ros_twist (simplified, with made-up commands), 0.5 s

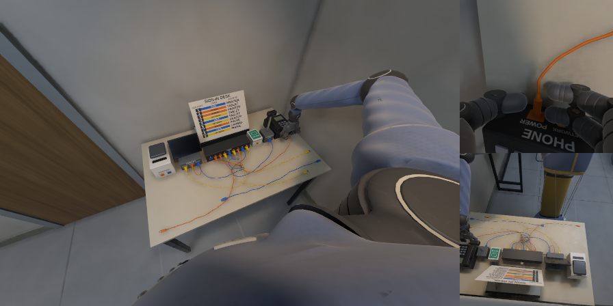R 745 -811 42, 9 -26 -96, 0 96 -26, 22, tips 0 -23 158, 15 22 160, -15 22 160. Base. Camera 127 -39 938, 56 -23 -79, -38 -92 0

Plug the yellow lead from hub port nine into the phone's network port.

twist: {linear: {x: -0.049, y: -0.001, z: 0.060}, angular: {x: 0.00, y: 0.00, z: 0.00}}
gripper: {position: 0.022}
thumb: {thumb_x: 0.000, thumb_y: 0.000, thumb_z: 0.000}
index: {index_x: 0.000, index_y: 0.000, index_z: 0.000}
middle: {middle_x: 0.000, middle_y: 0.000, middle_z: 0.000}
cmd_vel: {linear: {x: 0.000, y: 0.000}, angular: {z: 0.002}}
